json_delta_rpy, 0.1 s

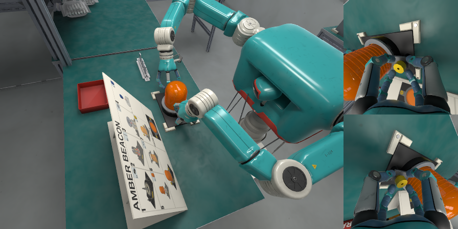R 454 -252 809, 6 46 -89, 39 81 45, 36, tips 0 -24 123, 25 0 123, 0 25 123, -25 0 123. L 471 -82 809, -4 -46 -88, -51 77 -38, 36, tips 0 24 123, 24 0 123, 0 -25 123, -24 0 123. Camera 733 271 1398, -30 -51 -81, -90 42 7

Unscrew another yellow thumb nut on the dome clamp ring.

{"right": {"position": {"x": -0.6, "y": -0.6, "z": 0.4}, "rotation": {"roll": -0.9, "pitch": -0.6, "yaw": 1.5}, "grip": 0.24, "thumb": {"thumb_x": 0.0, "thumb_y": 4.2, "thumb_z": -0.1}, "index": {"index_x": -3.2, "index_y": 0.0, "index_z": 0.0}, "middle": {"middle_x": 0.0, "middle_y": -4.9, "middle_z": 0.1}, "ring": {"ring_x": 4.3, "ring_y": 0.0, "ring_z": -0.1}}, "left": {"position": {"x": 0.0, "y": 0.5, "z": -0.6}, "rotation": {"roll": 0.9, "pitch": 0.7, "yaw": 1.4}, "grip": 0.24, "thumb": {"thumb_x": 0.0, "thumb_y": -3.7, "thumb_z": 0.6}, "index": {"index_x": -4.9, "index_y": 0.0, "index_z": 0.0}, "middle": {"middle_x": 0.0, "middle_y": 3.9, "middle_z": 0.0}, "ring": {"ring_x": 3.9, "ring_y": 0.0, "ring_z": 0.1}}}
